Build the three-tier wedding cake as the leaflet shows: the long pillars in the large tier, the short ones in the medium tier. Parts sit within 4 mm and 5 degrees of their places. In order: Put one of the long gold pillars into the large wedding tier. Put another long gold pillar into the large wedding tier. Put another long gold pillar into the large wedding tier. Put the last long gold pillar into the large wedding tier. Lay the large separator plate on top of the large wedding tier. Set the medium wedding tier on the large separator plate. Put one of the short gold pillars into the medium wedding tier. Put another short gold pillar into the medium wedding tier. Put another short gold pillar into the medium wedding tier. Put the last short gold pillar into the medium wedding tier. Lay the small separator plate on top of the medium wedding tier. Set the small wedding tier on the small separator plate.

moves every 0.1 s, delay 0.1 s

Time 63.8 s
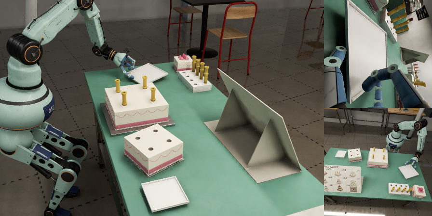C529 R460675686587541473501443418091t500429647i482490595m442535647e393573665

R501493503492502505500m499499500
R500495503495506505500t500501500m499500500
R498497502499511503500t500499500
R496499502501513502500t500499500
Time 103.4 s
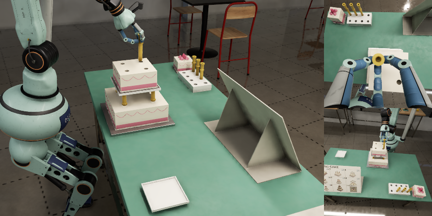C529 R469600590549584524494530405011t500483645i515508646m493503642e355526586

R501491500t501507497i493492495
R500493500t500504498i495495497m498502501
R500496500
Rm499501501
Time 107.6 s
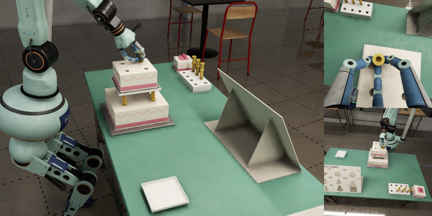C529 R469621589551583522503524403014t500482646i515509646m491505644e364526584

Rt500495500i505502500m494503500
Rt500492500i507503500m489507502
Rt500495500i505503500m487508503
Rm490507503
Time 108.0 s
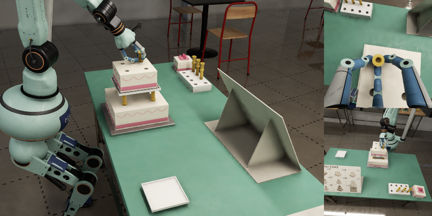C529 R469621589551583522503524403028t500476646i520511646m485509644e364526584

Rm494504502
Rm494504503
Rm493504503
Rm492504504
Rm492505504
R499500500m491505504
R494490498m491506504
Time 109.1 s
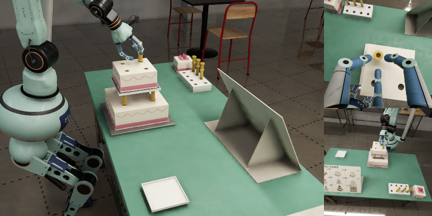C529 R465609588551583524504525403038t500475646i522513646m474515648e354526587

R511477521503494501500
R524488532503493501500
R533498539503493500500
R539507539503493500500
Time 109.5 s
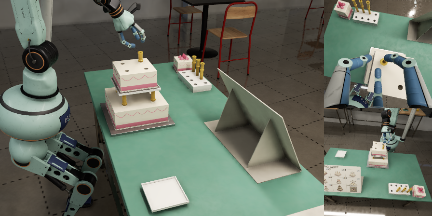C529 R471603598547583530511528405036t500475646i522513646m477513647e361526583

R541513538503494500500
R541519536502495499500
R540522533502496499500
R540525532501496499500
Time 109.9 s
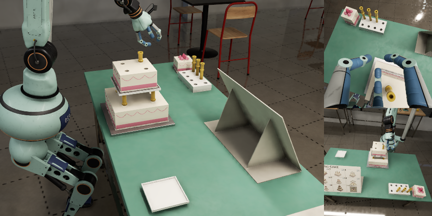C529 R488609614544582536519531407036t500475646i522513646m477513647e383528582

R541527530501496498500
R539528529501496498500
R540529529501497498500
R541530530501497498500
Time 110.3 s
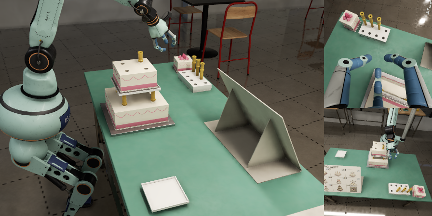C529 R505620627542582539524531408036t500475646i522513646m477513647e404535587

R540529530501497498500
R539528530501496497500
R539528530501496497500
R540529531501497497500
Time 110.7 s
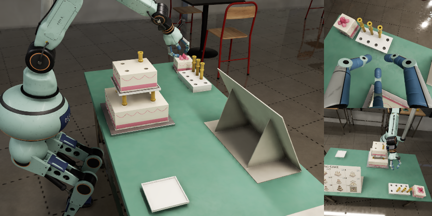C529 R523632640542580542530531410036t500475646i522513646m477513647e423548594

R539528530502497497500
R537527529502497497500
R534526527502497497500
R526520520
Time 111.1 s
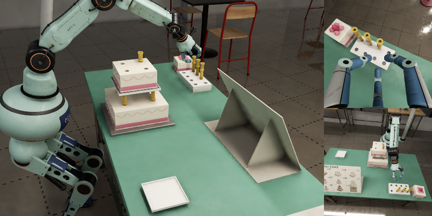C529 R539644653542579545535532412036t500475646i522513646m477513647e438565601

R517513513501499498500
R508506506
hold
hold
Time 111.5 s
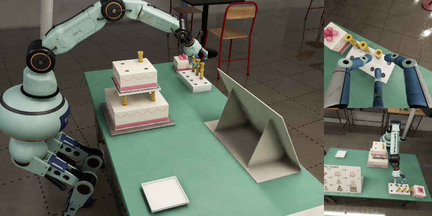C529 R545648658543577547537532413036t500475646i522513646m477513647e441571603

hold
hold
R501500500
hold
hold
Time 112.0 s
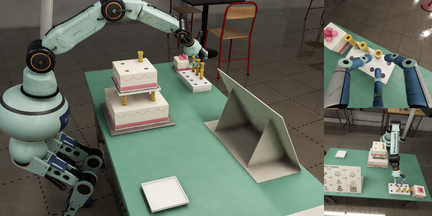C529 R545648658543577547537532413036t500475646i522513646m477513647e441571603

hold
R504510504
R508519508
R509522509
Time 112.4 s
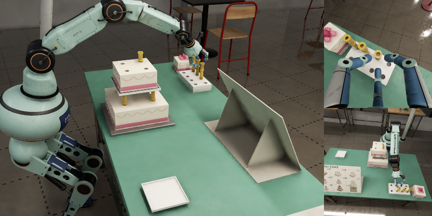C529 R547652660543577547537532413036t500475646i522513646m477513647e443575604

R508520508
R505516506
R504513505
hold
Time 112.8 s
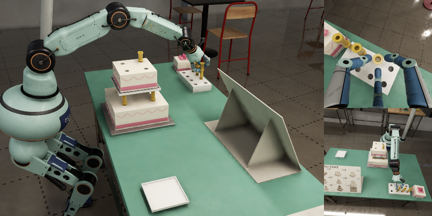C529 R550659663543577547537532413036t500475646i522513646m477513647e446582606

hold
R500500500
hold
Rt500505500i495497500m505497500
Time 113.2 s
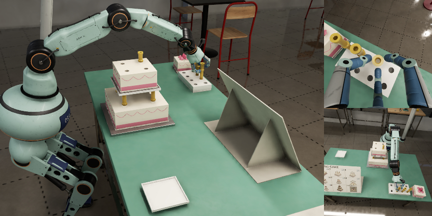C529 R550660663543577547537532413035t500475646i522513646m477513647e446582606

Rt500511500i490494500m510494500
Ri490494500m510494500
Rt500501500i497498499m503498499
Rt500503498i493496496m506496496
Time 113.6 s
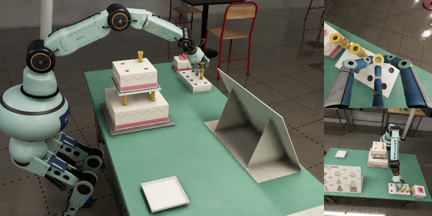C529 R550660663543577547537532413021t500482647i516509647m484509647e446582606

Rt500508495i488493493m511494493
Rt500511495i488493493m512494494
hold
Rt500506497i493495496m506497497
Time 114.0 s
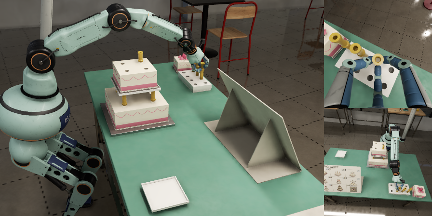C529 R550660663543577547537532413014t500484645i513509645m489506644e446582606

Rt500505498i495494497
Ri495493497
R500499500m503498499
R500492500
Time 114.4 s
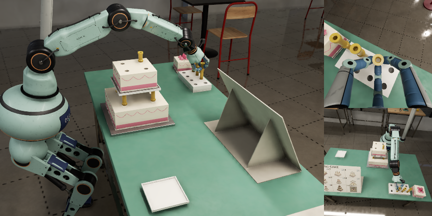C529 R550660663543577547537532413015t500483646i514509646m490506643e446582606

R500483500t500507497i494493496
R500474499i494492496
R498467496500502500500
R491463487499505501500t500508496m503498498
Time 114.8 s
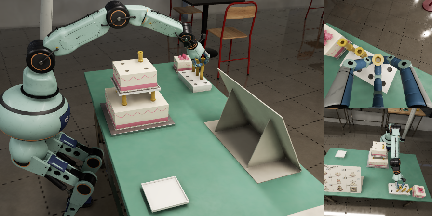C529 R550650662543577546536532412014t500483646i514509646m490505644e444577605

R483461477499507502500i493491495
R478464469499508502500m503498498
R475467464499508501500t500509496i491489494m504497498
R473471462499507501500m503497498
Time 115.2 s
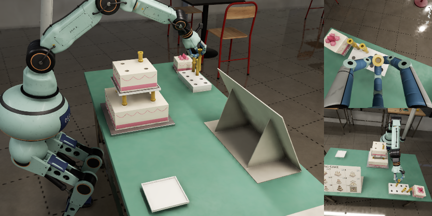C529 R541634650547578540526532409013t500483646i514509646m491505643e433559599

R472472462498507502500
R473474461498507502500i492489494
R473473461499507502500
R472474461499507502500
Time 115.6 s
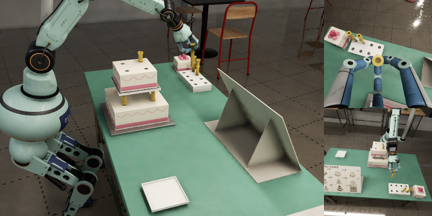C529 R529623633550580534515531406013t500483646i514508646m491504643e419544591

R472473461499507502500t500510495i492488494m502499499
R472473460499507502500
R472473461498508503500
R471473461498508503500
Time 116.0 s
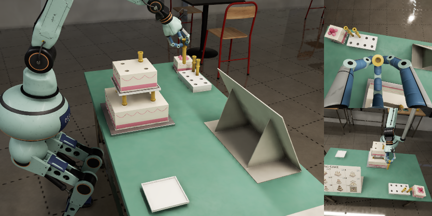C529 R517611616551581528504530405013t500483646i514508646m491505643e403534585

R471474461499508502500
R471476461499508502500
R470477461499508502500m501499500
R469478461499508502500
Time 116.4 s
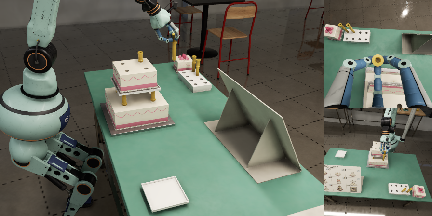C529 R504600599553582521493529405013t500483646i514508646m491505643e387529582

R468480461499509503500
R467484459499510503500
R465489459499510502500
R465496461499509502500
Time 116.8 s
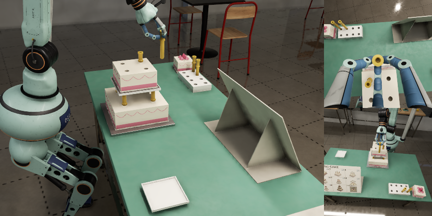C529 R489594582553584514479529406013t500483646i514508646m491505643e371526583

R467502465499509503500
R475506474499507502500t501510495m500499500
R484506484499504501500
R492504492499502501500
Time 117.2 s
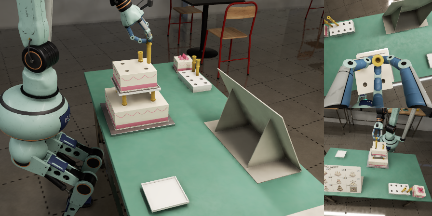C529 R478595571553585508470528409013t500483646i514508646m491504643e363526587

R498501497
hold
hold
hold
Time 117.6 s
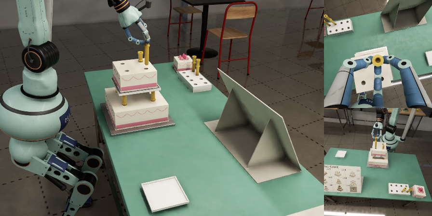C529 R477595570552585507469527409013t500483646i514508646m491504643e363526587

hold
Rt501510495i491488493m499499500
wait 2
R498506500499500499500
R496511500498500499500
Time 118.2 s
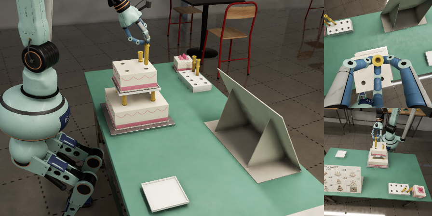C529 R477596570552585507469527409013t500483646i514508646m490504643e363526587

R497511501
R499510500
R500509500
R500507500
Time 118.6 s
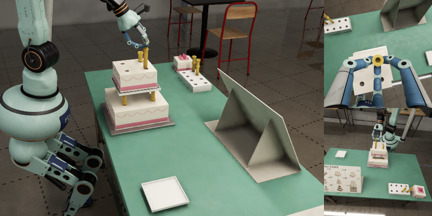C529 R477600570553585506469526408013t500483646i514507645m490504643e362526587

R499507500500500500500t501510495i492489494m500501500
Ri491492495m507498497
Rt501510496i491491495m503500499
Rt501510496i490492495m505498498
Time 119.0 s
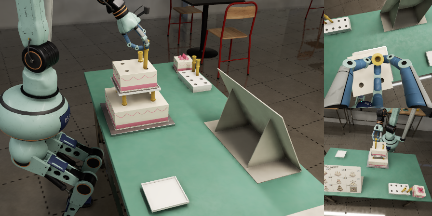C529 R476601570554584506469526408013t500483645i516507646m492504642e362526587

R500502500t501511495i489491494m501500499
R500499500
R500495500
R501491500
R501490500
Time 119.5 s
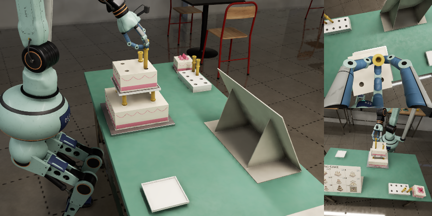C529 R476599570553584506469526408012t500484645i515508646m492504642e362526587

R500491500
R500493500
R500495500
Rt501510495m501498499
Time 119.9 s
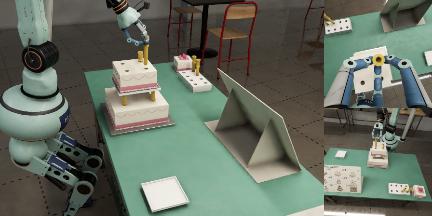C529 R476596570553584506469526408012t500484645i515508646m492504642e361526587

hold
hold
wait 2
Rt501509495
hold
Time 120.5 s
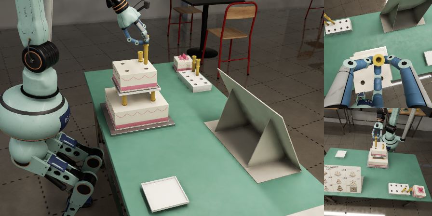C529 R476596570553584506469526408012t500484645i515508646m492504642e361526587

hold
R499507501499500498500
R498513501498500497500
R498513501
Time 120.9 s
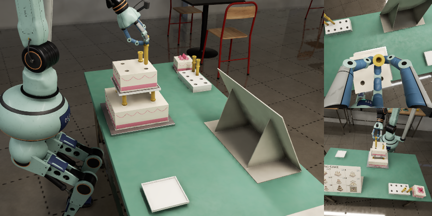C529 R476599570555583504470525408012t500484645i515508646m492503642e360526587

R499510501499500499500
R500509500
R500508500
hold
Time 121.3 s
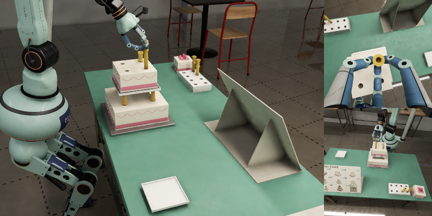C529 R476603570556583504470524408012t500484645i515508646m492503642e361526587

hold
hold
R500510500t501509496m502498499
R500521500
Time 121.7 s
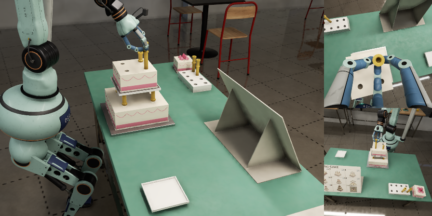C529 R476605570556583504470524408012t500484645i515508646m492503642e361526587

R500529500
R500531500
R500526500
R499520500
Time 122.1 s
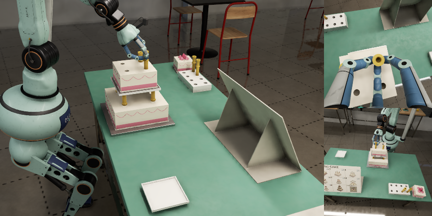C529 R476616570556583504470524408012t500484645i515508646m492503642e366526586

R499513500
R500508500
R500504500
hold
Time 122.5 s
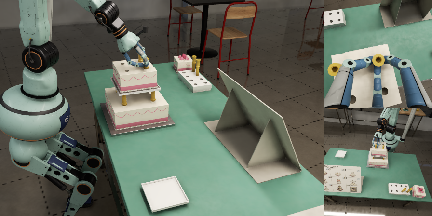C529 R476621570556583504470524408012t500484645i515508646m492503642e368526585

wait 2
Rt501507497i492493496
Rt500502499i497497499m501500500
Rt500499500i501500500m499501500
Rt500497500i503501500m497502500
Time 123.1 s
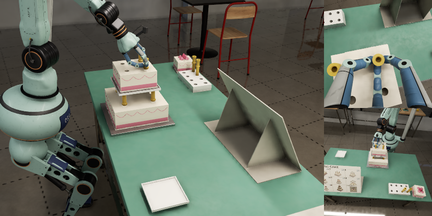C529 R476621570556583504470525408013t500482645i516508646m492503642e368526585

Rt500495500i504502500m495503501
Rt500493501i506504500m490506503
Rt500495501m490507504
Rm491506503
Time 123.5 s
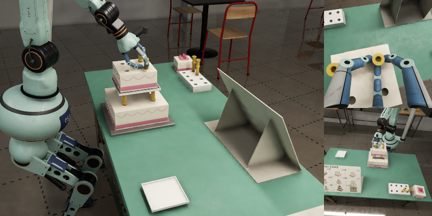C529 R476621570556583504470524408028t500476646i521512646m484508644e368526585

Rm494504502
Rm493505502
Rm493506503
Rm492506503
Rm491507504
R499499500m490507504
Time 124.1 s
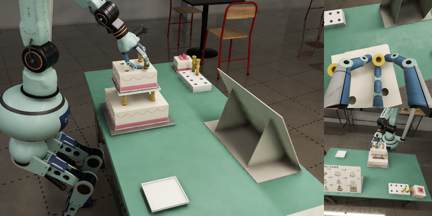C529 R476621570556583504470525408031t500475646i522513646m482510644e368526585

R494490500m489508504
R489479500
R488471500500499500500m497502501
R491470503500498501500m503497499
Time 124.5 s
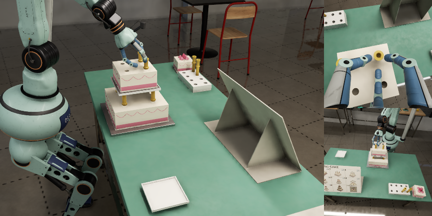C529 R472613570556583504470524408040t500475646i522513646m473517648e361526587

R502474514501494501500m505496498
R515480526501490501500
R527488535501488501500
R534496540502489501500
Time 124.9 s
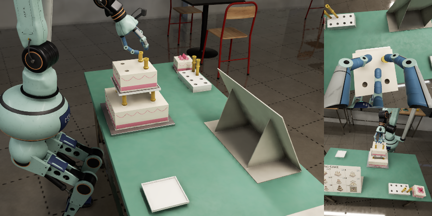C529 R477604580554584512482525405036t500475646i522513646m477513646e362526585

R537504542503490500500
R537509541502490499500
R536513542502491499500
R535516543502492499500
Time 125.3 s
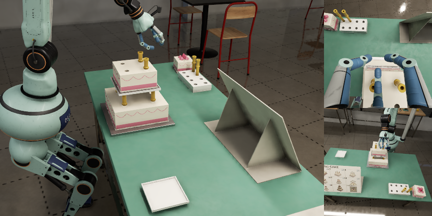C529 R493607599551584521495527404036t500475646i522513646m477513646e380527582

R532520541502492499500
R531523542501492499500
R530525543501492499500
R529525543501493499500
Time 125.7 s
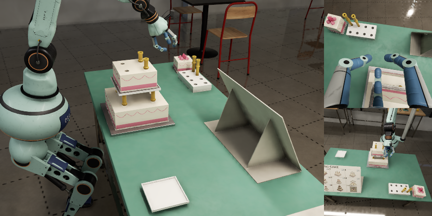C529 R508618619547583528508528404036t500475646i522513646m477513646e398532585

R527526541501493499500
R527527541501493499500
R527526542501493499500
R527525542501493499500
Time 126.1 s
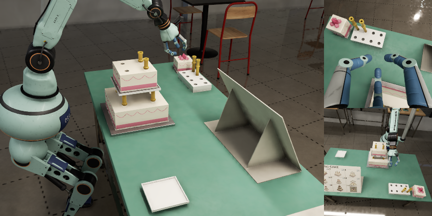C529 R518627635545583532516528405036t500475646i522513646m477513646e414541592

R528526542501493499500
R528526543501493498500
R527525542502493498500
R527526543502493498500
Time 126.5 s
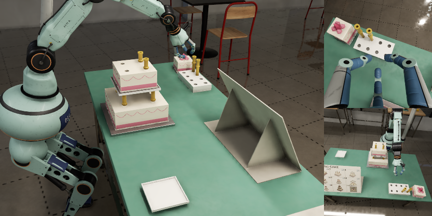C529 R530638654542582538527529408035t500475646i522513646m477513646e429554601

R526525541501494498500
R524524538501494498500
R519519529501496498500
R511512518501498498500
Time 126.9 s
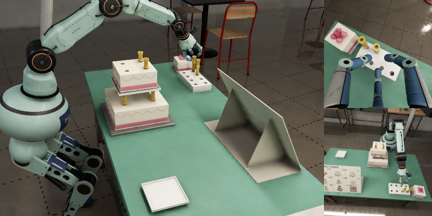C529 R540647669540582542535529411036t500475646i522513646m477513646e439571609

R505505509501499499500
R502501502
hold
hold
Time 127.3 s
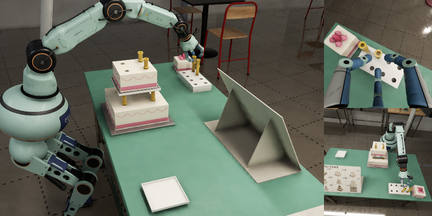C529 R541648671540581543536529411036t500475646i522513646m477513646e440573610

hold
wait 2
R504510504501499500500
R508520507
R508523508501500500500
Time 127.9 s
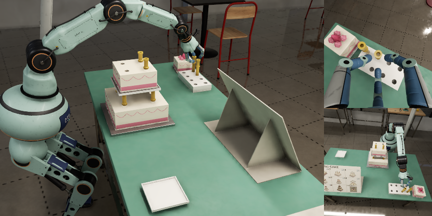C529 R543653673540581544536530412035t500475646i522513646m477513646e442578611

R506520507
R505516506
R504513504
R502507502
